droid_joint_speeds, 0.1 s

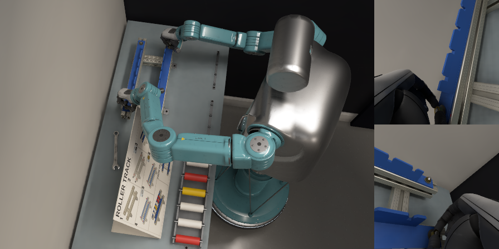R joints 39 16 -28 86 5 -80 41, 592 -214 858, -1 1 -100, 96 -28 -1, 0, tips 18 35 105, 18 57 107, 7 44 69. L joints 85 22 -107 77 40 -57 60, 616 148 863, 6 28 -96, -97 22 0, 2, tips 19 -34 106, 18 -57 108, 6 -43 69. Torso joints 327. Base. Camera 110 751 2365, 15 -39 -91, -90 -43 4

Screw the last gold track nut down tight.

[0.43, -0.56, -0.18, -0.79, -0.90, -1.00, 1.94, 1.00, 0.000, -0.016, 0.019, 0.000, 0.010, 0.007, 0.000, 0.000, -0.009, 0.01, 0.00, 0.00, 0.00, -0.01, -0.01, -0.02, 1.00, 0.000, 0.010, 0.002, 0.000, 0.000, 0.000, 0.000, 0.000, -0.010, -0.006, 0.000, 0.000, 0.00]
